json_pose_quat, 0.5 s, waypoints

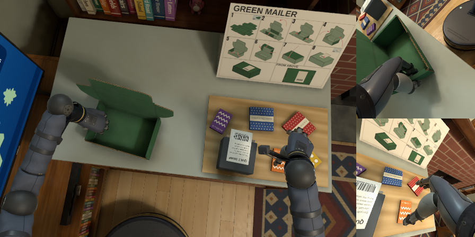R 597 -455 296, -1 -1 -100, 92 -39 -1, 96, tips 15 -12 123, 21 104 125, 4 106 126, -12 107 121, -28 104 102. L 608 210 191, 6 29 -96, 13 95 29, 5, tips 17 -40 123, 22 -59 125, 4 -60 124, -12 -60 120, -28 -59 109. Base. Camera 431 -127 1214, 24 3 -97, 11 -99 0
{"right": {"position": [0.597, -0.455, 0.296], "rotation": [0.001, -0.834, -0.552, 0.007], "gripper": 0.096, "thumb": [0.015, -0.012, 0.123], "index": [0.021, 0.104, 0.125], "middle": [0.004, 0.106, 0.126], "ring": [-0.012, 0.107, 0.121], "little": [-0.028, 0.104, 0.102]}, "left": {"position": [0.608, 0.210, 0.191], "rotation": [0.018, 0.070, 0.986, 0.147], "gripper": 0.005, "thumb": [0.017, -0.040, 0.123], "index": [0.022, -0.059, 0.125], "middle": [0.004, -0.060, 0.124], "ring": [-0.012, -0.060, 0.120], "little": [-0.028, -0.059, 0.109]}, "base": [0.000, 0.000, 0.000]}

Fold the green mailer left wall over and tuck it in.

{"right": {"position": [0.621, -0.543, 0.289], "rotation": [-0.005, -0.911, -0.411, 0.008], "index": [0.021, 0.105, 0.125], "middle": [0.004, 0.107, 0.125]}, "left": {"position": [0.608, 0.211, 0.190], "rotation": [0.018, 0.070, 0.986, 0.151], "gripper": 0.000, "thumb": [0.020, -0.071, 0.106], "index": [0.020, -0.042, 0.117], "middle": [0.005, -0.052, 0.121], "ring": [-0.012, -0.060, 0.121]}}
